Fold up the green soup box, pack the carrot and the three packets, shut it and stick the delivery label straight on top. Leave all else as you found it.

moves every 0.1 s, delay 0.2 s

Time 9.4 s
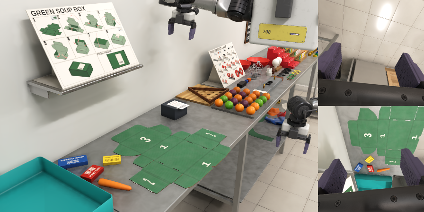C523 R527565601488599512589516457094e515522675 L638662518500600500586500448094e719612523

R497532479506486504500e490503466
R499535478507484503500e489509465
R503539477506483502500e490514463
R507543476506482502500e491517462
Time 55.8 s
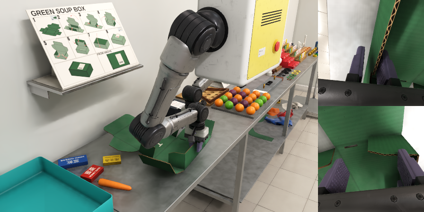C523 R542672580503600499586497449085e596590629 L543680545500600500414500551023e491621483

hold
hold
hold
hold
hold
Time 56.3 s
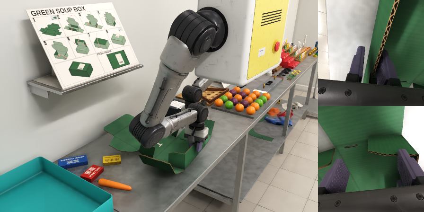C523 R542672580503600499586497449085e596590629 L543680545500600500414500551015e491621483

hold
hold
R499505502502500503508
R492489506 L501502499
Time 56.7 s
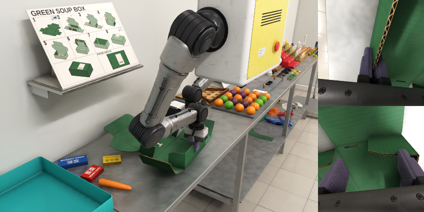C523 R542672580503600499586497449085e596590629 L543680545500600500413500550003e491621483

R483474513502500503509 L501504499
R470475520 L500505500
R461489525 L500505500
R456498526500500501500
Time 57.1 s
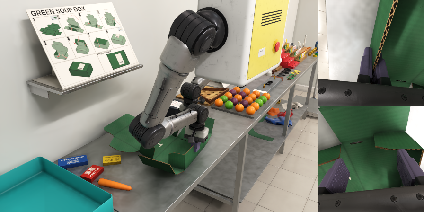C523 R537665584501600500586499449091e594586632 L543680545500600501414499550003e491621483

R459500525e473494499 L499506499
R475500516
R491500506
hold
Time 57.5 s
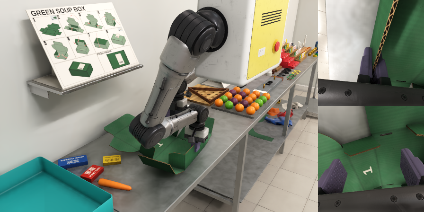C523 R520664594500600500586500449094e584583631 L543680545500600501414499550003e491621483

hold
hold
hold
R501500500
hold
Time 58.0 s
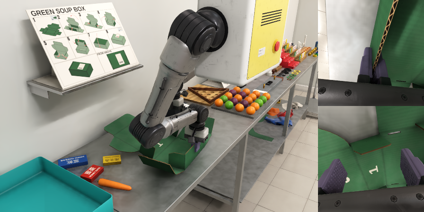C523 R519664595500600500586500449094e584583631 L543680545500600501414499550003e491621483

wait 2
R501517500
R502533500
R505533499
R506521498
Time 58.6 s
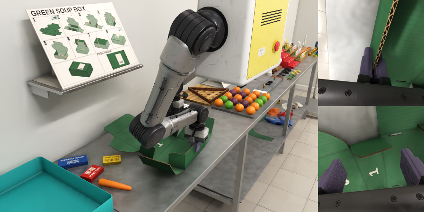C523 R520671594500600500586500450094e583587629 L543680545500600501414499550003e491621483

R510507495
R515496491
R521491488
R525491485499500499496
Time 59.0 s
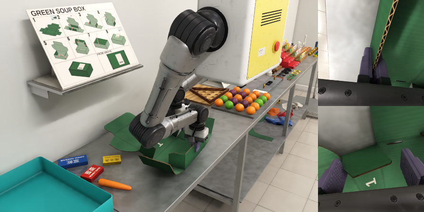C523 R524674592499600501586502449094e586589628 L543680545500600501414500550003e491621483

R528494483
R530498482499500497491
R531504482e513502500
R529509482498500497500e512504499 L500506499499500500521
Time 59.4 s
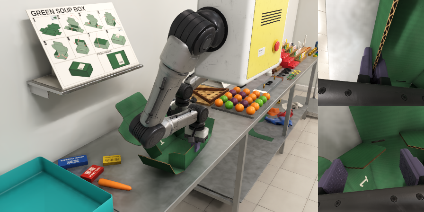C523 R532670587498600502586503449086e593588630 L543680545500600501414500550003e491621483

R523512487e508505497
R516514491
R509512496
hold
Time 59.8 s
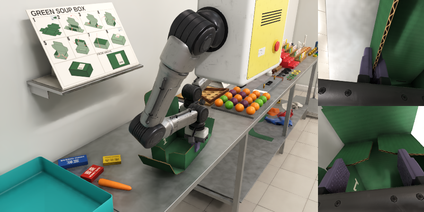C523 R540671583497600501586503449083e597589630 L543680545500600501414499550003e491621483

L501501499
hold
hold
hold
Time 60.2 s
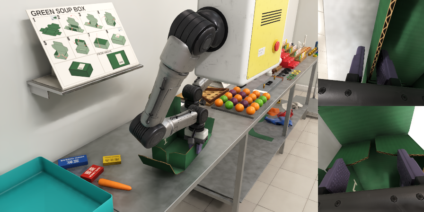C523 R540671582499600500586501449083e597589630 L543682545500600500414500550024e491621483

hold
hold
L501500498
L501499497
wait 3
